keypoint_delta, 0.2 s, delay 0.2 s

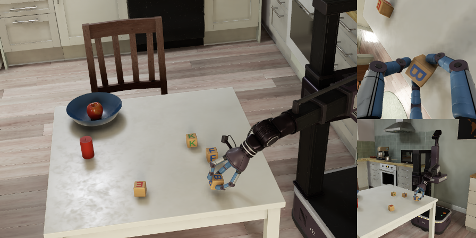R 68 1227 1513, -71 69 -10, 69 72 10, 36, tips 0 -19 145, 26 13 146, -26 13 146. Camera 1280, -3 54 84, 100 5 0

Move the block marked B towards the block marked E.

R494503498516520502499496499t500502499i488497496m511496496
